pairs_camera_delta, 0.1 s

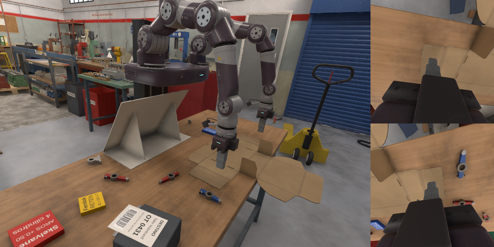R 129 149 710, -7 93 37, -60 26 -76, 0. L 413 34 1067, -7 94 35, -61 24 -76, 0. Base. Camera 463, 7 -93 -36

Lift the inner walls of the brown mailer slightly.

R: position x=-42 y=+0 z=-12 rotation rx=-0.1 ry=-0.2 rz=+0.4 grip=+1 | L: position x=+0 y=-19 z=+41 rotation rx=+0.5 ry=+0.0 rz=+0.0 grip=+1 | base forward=+0 left=+0 turn_left=+0.0
